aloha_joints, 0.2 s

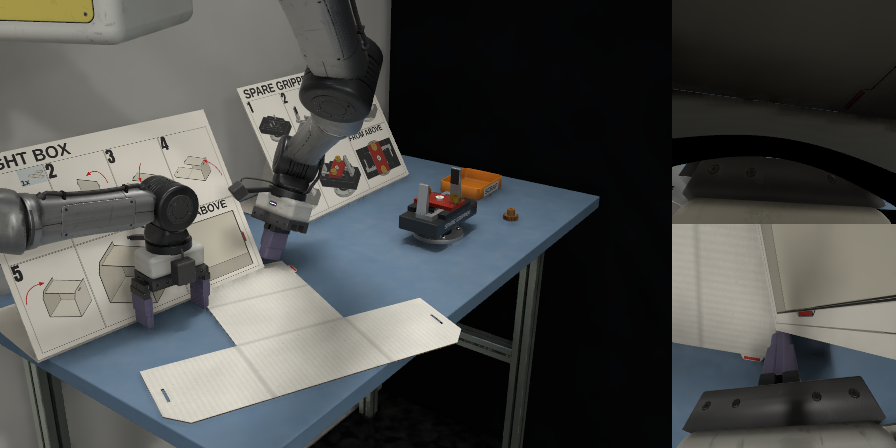R joints 47 9 -85 38 86 -67 -124, 484 -96 26, -34 21 -91, 53 85 0, 0. L joints -8 -6 -33 85 -9 -84 90, 273 0 15, -3 2 -100, 83 -56 -3, 88. Torso joints 576. Base. Camera -692 -475 584, 90 20 -38, 21 -98 0
[-0.133, -0.102, -0.582, 1.485, -0.159, -1.463, 1.570, 0.94, 0.813, 0.153, -1.480, 0.655, 1.503, -1.178, -2.171, 0.00, 0.576, 0.000, 0.000, 0.000]

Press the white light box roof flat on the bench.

[-0.117, -0.104, -0.587, 1.487, -0.152, -1.435, 1.555, 1.00, 0.797, 0.142, -1.482, 0.664, 1.513, -1.185, -2.169, 0.00, 0.576, 0.000, 0.000, 0.000]
